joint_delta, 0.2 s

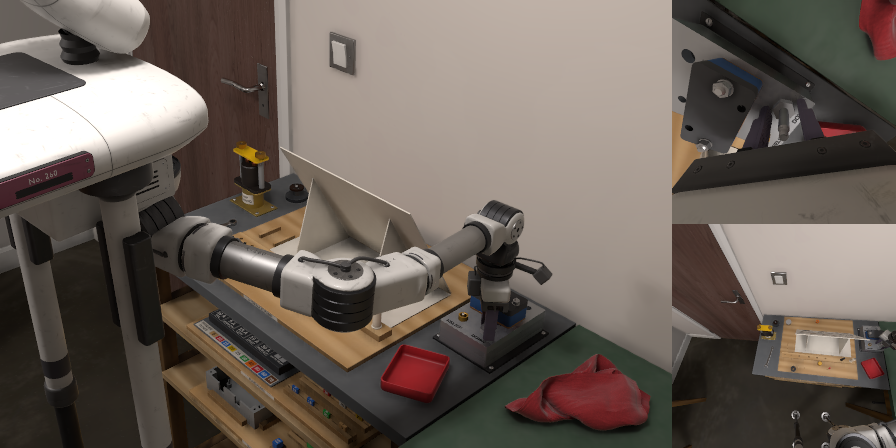R joints 78 87 -91 79 -93 88 51, 708 -376 69, 0 1 -100, -77 -64 -1, 36. Torso joints 664. Base. Camera -409 -1055 1018, 63 60 -50, 69 -72 0

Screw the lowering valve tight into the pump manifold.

R499505494499506497225500 B500500500
